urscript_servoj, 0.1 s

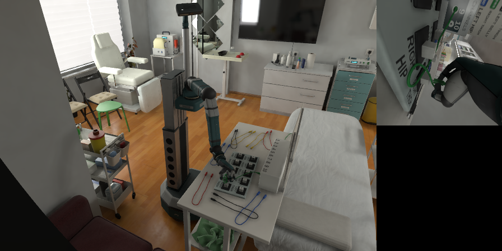R joints 48 77 86 -58 -64, 506 -540 908, 6 -89 -45, 98 -3 19, 1, tips 18 35 106, 19 57 107, 6 45 62. Torso joints 798. Base. Camera 770 -1611 1915, -37 79 -49, 91 41 -3
servoj([0.8462, 1.3416, 1.4942, -1.0110, -1.1189])
rq_move(251)
set_thumb([0.018, 0.035, 0.106])
set_index([0.019, 0.057, 0.107])
set_middle([0.006, 0.045, 0.062])
set_torso([0.798])
set_base([0.000, 0.000, 0.0000])

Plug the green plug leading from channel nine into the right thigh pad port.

servoj([0.8458, 1.3465, 1.4854, -0.9981, -1.1245])
rq_move(255)
set_thumb([0.019, 0.042, 0.102])
set_index([0.020, 0.050, 0.104])
set_middle([0.006, 0.045, 0.063])
